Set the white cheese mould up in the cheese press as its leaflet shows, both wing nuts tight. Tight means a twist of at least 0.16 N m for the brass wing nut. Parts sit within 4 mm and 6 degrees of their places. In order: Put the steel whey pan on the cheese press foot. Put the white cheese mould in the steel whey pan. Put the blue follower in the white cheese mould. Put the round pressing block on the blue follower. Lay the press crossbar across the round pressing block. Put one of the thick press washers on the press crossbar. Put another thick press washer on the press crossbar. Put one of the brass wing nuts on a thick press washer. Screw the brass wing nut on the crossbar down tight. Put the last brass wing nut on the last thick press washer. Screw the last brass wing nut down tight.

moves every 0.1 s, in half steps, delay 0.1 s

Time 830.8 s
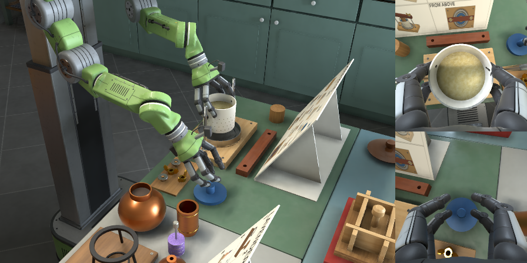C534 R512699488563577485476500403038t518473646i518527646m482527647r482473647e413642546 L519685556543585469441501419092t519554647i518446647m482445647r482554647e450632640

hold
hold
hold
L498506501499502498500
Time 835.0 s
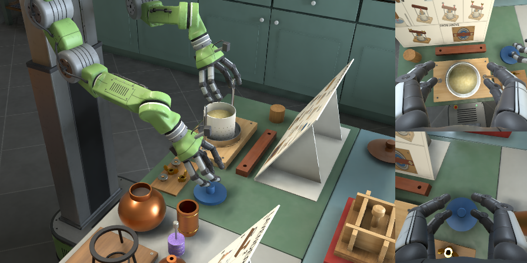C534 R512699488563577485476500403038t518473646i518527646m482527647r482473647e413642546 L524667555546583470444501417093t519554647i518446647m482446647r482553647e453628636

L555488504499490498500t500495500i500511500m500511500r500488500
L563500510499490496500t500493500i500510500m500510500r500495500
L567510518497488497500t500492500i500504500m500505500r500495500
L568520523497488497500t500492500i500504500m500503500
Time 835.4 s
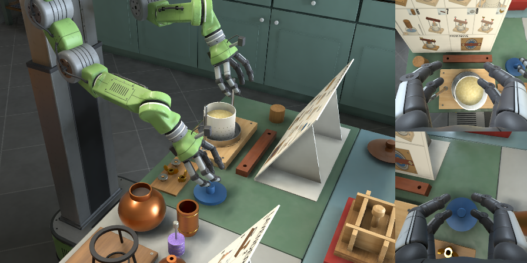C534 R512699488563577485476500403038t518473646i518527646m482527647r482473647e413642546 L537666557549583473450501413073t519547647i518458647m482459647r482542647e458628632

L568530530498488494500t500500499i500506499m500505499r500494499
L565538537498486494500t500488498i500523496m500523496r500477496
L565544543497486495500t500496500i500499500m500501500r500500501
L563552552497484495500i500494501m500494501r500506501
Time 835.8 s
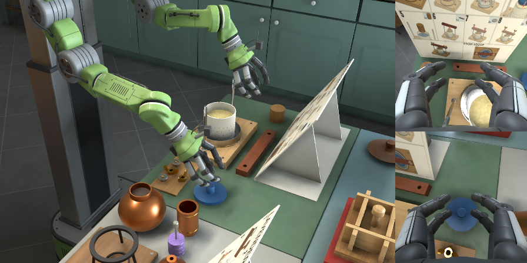C534 R512699488563577485476500403038t518473646i518527646m482527647r482473647e413642546 L552672563554581477459501409050t519538646i518472645m482472645r482528645e462630630

L559558559496484493500
L555560566496484493500
L550562572498484492500
L540560574498486492500i500499500
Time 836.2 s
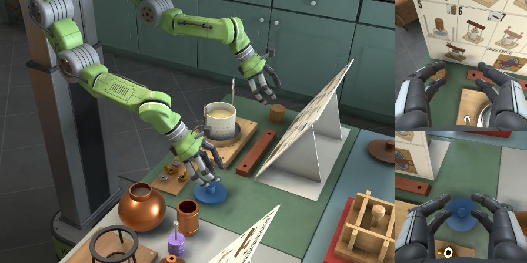C534 R512699488563577485476500403038t518473646i518527646m482527647r482473647e413642546 L565685576559578481470500405061t519539647i518462647m482462647r482538647e465633632

L531558572497488495500
L519542555
L510524537
L501512518
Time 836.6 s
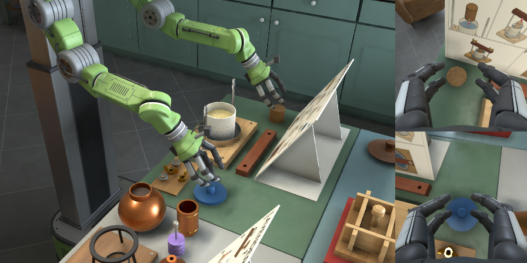C534 R512699488563577485476500403038t518473646i518527646m482527647r482473647e413642546 L572695589562577484476499403061t519539647i518461647m482462647r482539647e465636634

hold
hold
L498498501
R498500501
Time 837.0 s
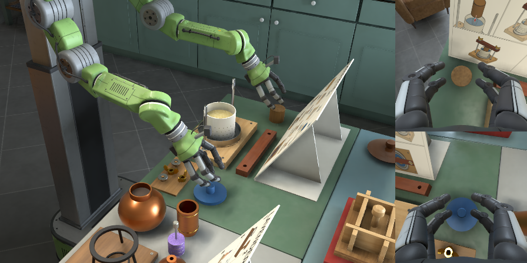C534 R512699488563577485476500403038t518473646i518527646m482527647r482473647e413642546 L572696590562576484476499403061t519539647i518461647m482462647r482539647e464636634

R500510500500508500500
R500522500500514500500
R500530500500516500500
R500534500500518500500
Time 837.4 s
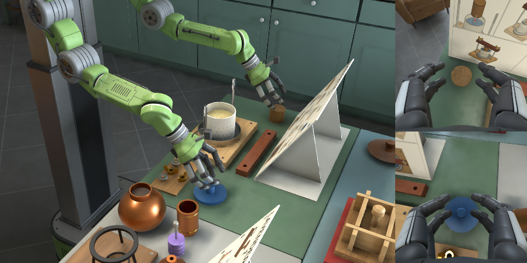C534 R512703488561577480468500405038t518473646i518527646m482527647r482473647e413643547 L572696591562576484476499403061t519539647i518461647m482462647r482539647e464636634

R500530500
R498522501
R498512501
hold
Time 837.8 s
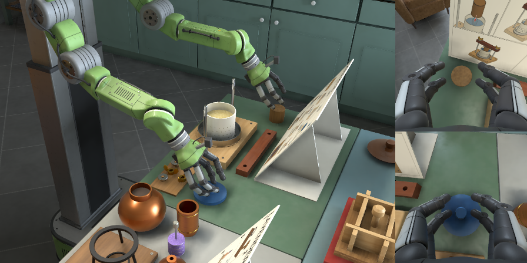C534 R512709488560577477464500407038t518473646i518527646m482527647r482473647e414643546 L572696590562576484476499403061t519539647i518461647m482462647r482539647e464636634

hold
Rt500503500i500498500m500497500r500503500
Rt500508500i500492500m500492500r500509500
Rt500511500i500488500m500488500r500512500
Rt500504499i500494499m500494499r500506499
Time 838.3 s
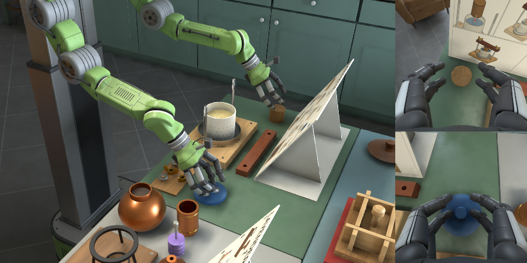C534 R512709488560577477464500407024t518481647i518520647m482520647r482480647e414643546 L572696591562576484476499403061t519539647i518461647m482462647r482539647e464636634

Rt500513495i500481492m500480492r500520492
Rt500522488i500468482m500466481r500534481
Rt500527485i500463477m500458473r500542473
Rt500518489i500476484m500459474
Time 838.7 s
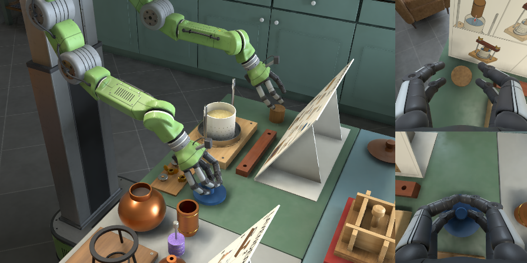C534 R512709488560577477464500407000t518493641i518503639m482517645r482483646e414643546 L572696590562576484476499403061t519539647i518461647m482462647r482539647e464636634

Rt500511494i500485491m500466482r500534481
Rt500505497i500494497m500475488r500526488
Rt500498500i500503501m500484494r500517493
Rt500491503i500512505m500493498r500507498
Rt500489504i500515506m500498500r500502500
Rt500497501i500505502m500490496r500510496
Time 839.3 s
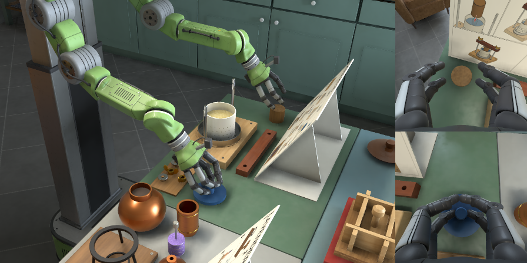C534 R512709488560577477464500407007t518487644i518510642m482518646r482482646e414643546 L572696591562576484476499403061t519539647i518461647m482462647r482539647e464636634

Rt500514494i500482491m500473487r500528487
Rt500526485i500465477m500459474r500542474
Rt500522487i500470480m500458473r500542473
Rt500514492i500481488m500462477r500539476
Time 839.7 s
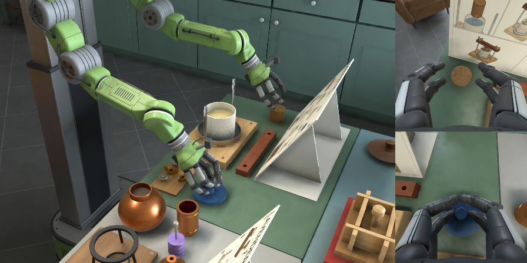C534 R512709488560577477464500407000t518493641i518503639m482517645r482483646e414643546 L572696590562576484476499403061t519539647i518461647m482462647r482539647e464636634

Rt500507496i500489494m500469484r500531483
Rt500501499i500498499m500478490r500523490
Rt500494502i500507503m500487495r500513495
Rt500488504i500516506m500497499r500503499
Rt500489504i500515506m500498500r500502499
Rt500505498i500494498m500481493r500519492
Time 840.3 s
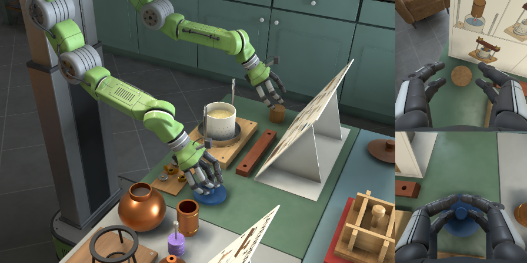C534 R512709488560577477464500407013t518484644i518513643m482518646r482481646e414643546 L572696590562576484476499403061t519539647i518461647m482462647r482539647e464636634

Rt500522490i500471484m500465481r500536481
Rt500527485i500464476m500458473r500543473
Rt500517490i500477484r500542473
Rt500510494i500486491m500465480r500535480
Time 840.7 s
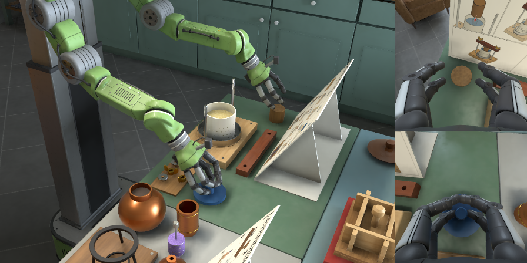C534 R512709488560577477464500407000t518493640i518503638m482517645r482483645e414643546 L572696590562576484476499403061t519539647i518461647m482462647r482539647e464636634

Rt500504498i500494497m500473487r500527487
Rt500497501i500503502m500482493r500518493
Rt500491503i500512505m500492497r500508497
Rt500487504i500517506m500498499r500502499
Rt500496502i500506503m500490497r500510497
Rt500514494i500482491m500472487r500528487
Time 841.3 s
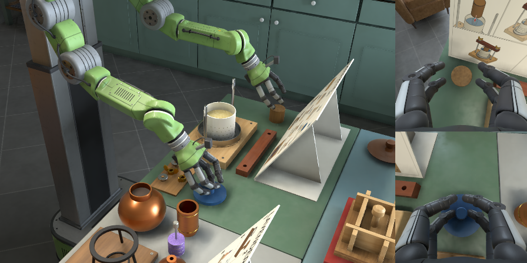C534 R512709488560577477464500407019t518482644i518516644m482518646r482482646e414643546 L572696590562576484476499403061t519539647i518461647m482462647r482539647e464636634

Rt500527486i500464478m500459474r500541474
Rt500523488i500469480m500458473r500542473
Rt500513493i500482489m500461477r500539477
Rt500507496i500490495m500469484r500531484
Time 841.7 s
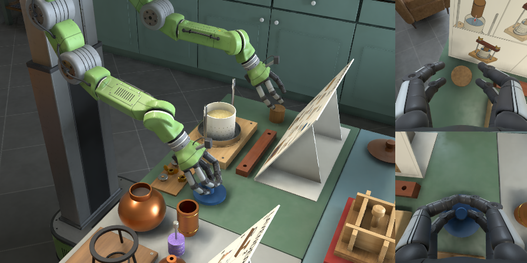C534 R512709488560577477464500407000t518493640i518503638m482517645r482483645e414643546 L572696590562576484476499403061t519539647i518461647m482462647r482539647e464636634

Rt500500499i500499500m500478490r500522490
Rt500494502i500507503m500487495r500513495
Rt500488504i500517506m500497499r500503499
Rt500489504i500516506m500498499r500502499
Rt500505498i500494497m500481492r500519492
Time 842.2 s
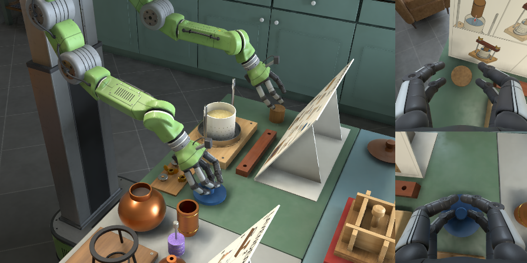C534 R512709488560577477464500407014t518483644i518513643m482518646r482482646e414643546 L572696590562576484476499403061t519539647i518461647m482462647r482539647e464636634

Rt500522490i500471484m500465481r500535481
Rt500527485i500464476m500458473r500542473
Rt500517491i500477485m500459474
Rt500510495i500486493m500466481r500535481
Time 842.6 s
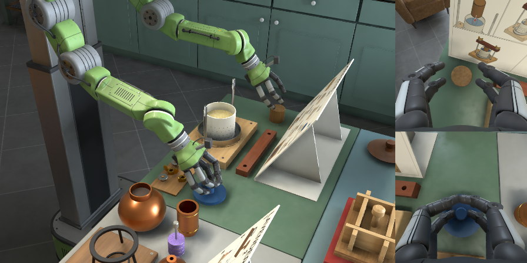C534 R512709488560577477464500407000t518493640i518503638m482517645r482483645e414643546 L572696590562576484476499403061t519539647i518461647m482462647r482539647e464636634

Rt500503498i500495498m500474488r500527487
Rt500497501i500503502m500483493r500518493
Rt500490504i500512506m500492498r500508498
Rt500488505i500517507m500498500r500502500
Rt500496502i500506503m500490497r500510497
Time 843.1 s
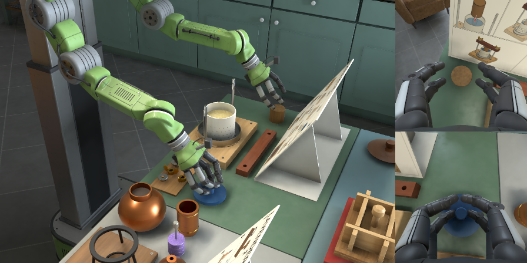C534 R512709488560577477464500407018t518482645i518516645m482518646r482481646e414643546 L572696591562576484476499403061t519539647i518461647m482462647r482539647e464636634

Rt500514494i500482490m500473487r500528487
Rt500527485i500464477m500459474r500542474
Rt500523487i500469479m500458473r500542472
Rt500513492i500482489m500461477r500539476
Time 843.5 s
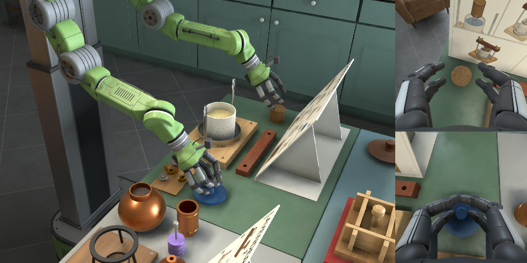C534 R512709488560577477464500407000t518492640i518503638m482517645r482483646e414643546 L572696590562576484476499403061t519539647i518461647m482462647r482539647e464636634

Rt500507496i500490495m500469484r500531484
Rt500501499i500499500m500478490r500522490
Rt500494502i500508504m500487495r500513495
Rt500488504i500517506m500497499r500503499
Rt500489504i500516506m500498499r500502499
Rt500506498i500493497m500479492r500521492
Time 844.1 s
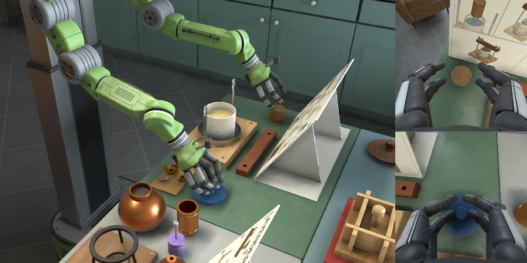C534 R512709488560577477464500407019t518481644i518516644m482519646r482482646e414643546 L572696591562576484476499403061t519539647i518461647m482462647r482539647e464636634

Rt500523489i500470483m500463480r500536480
Rt500527485i500464476m500458473r500542473
Rt500516491i500477485
Rt500510495i500486492m500466481r500535480
Rt500503498i500495498m500474487r500527487
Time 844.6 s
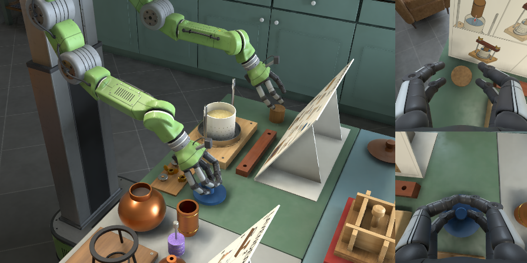C534 R512709488560577477464500407000t518492640i518503639m482517645r482483646e414643546 L572696590562576484476499403061t519539647i518461647m482462647r482539647e464636634

Rt500497501i500503502m500483493r500518493
R499490502t500490504i500512506m500492498r500508498
R499476502t500487505i500517507m500498500r500502500
R503462505t500497501i500504502m500488496r500512496
R510450514t500515493i500480489m500471485r500529485
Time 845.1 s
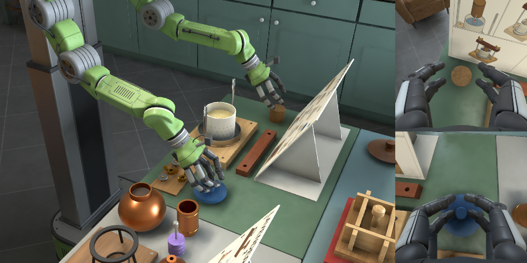C534 R513703488560577477464500407014t518484644i518514644m482518646r482482646e413643547 L572696590562576484476499403061t519539647i518461647m482462647r482539647e464636634

R521442524500498500500t500528485i500463476m500458473r500543472
R530444536500494500500t500522488i500471480
R537444548500492500500t500513493i500483489m500462477r500538477
R540444558500492500500t500506497i500491496m500470485r500530485
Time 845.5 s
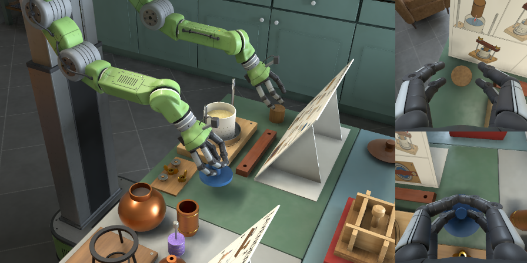C534 R520691497561577479468500405000t518492640i518502638m482517645r482483645e414641548 L572696590562576484476499403061t519539647i518461647m482462647r482539647e464636634

R541446568500490500500t500499500i500500501m500479491r500521491
R536448575500490500500t500493503i500509504m500488496r500512496
R531452581500490500500t500487505i500518507m500498500r500502500
R524458583500490500500t500490504i500515506
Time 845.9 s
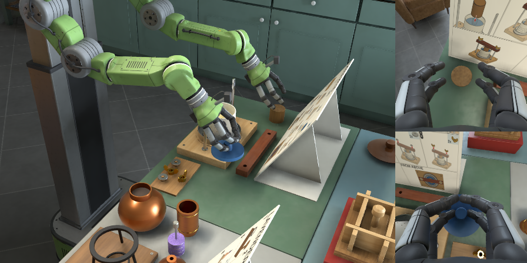C534 R527682511562577482473499404010t518485644i518511643m482518646r482482646e416639550 L572696591562576484476499403061t519539647i518461647m482462647r482539647e464636634

R516462585502488499500t500508497i500491496m500479491r500521491
R508464585502490499500t500524488i500468482m500463479r500537479
R501468589502490499500t500527485i500464476m500458473r500543472
R493472593500490500500t500516490i500477484
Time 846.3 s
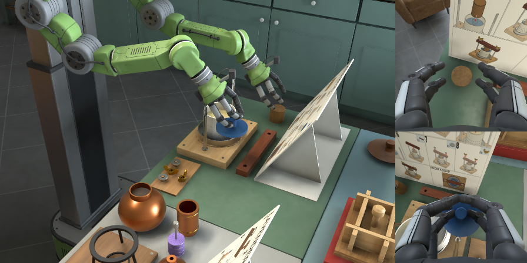C534 R529674530563577487480500402000t518493640i518503638m482517645r482483646e415637553 L572696591562576484476499403061t519539647i518461647m482462647r482539647e464636634

R485480591500490500500t500509495i500487492m500466481r500534481
R478488589502490499500t500503499i500495498m500474488r500526488
R475496577502492499500t500496501i500504502m500483493r500517493
R471504563500494500500t500490504i500513506m500493498r500507498
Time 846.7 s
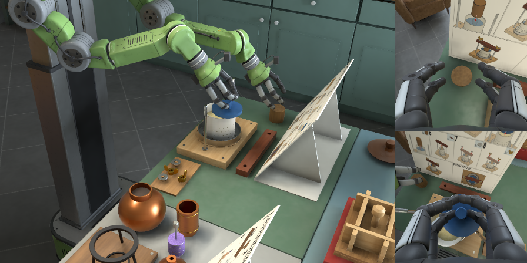C534 R525672548564576491486500401000t518491641i518504639m482517646r482483646e409637555 L572696591562576484476499403061t519539647i518461647m482462647r482539647e464636634

R477512545t500488504i500517506m500498499r500502499
R484518525t500498501i500504502m500488496r500512496
R490514511502498499500t500515493i500480489m500471486r500529485
Rt500528485i500463476m500458473r500543472
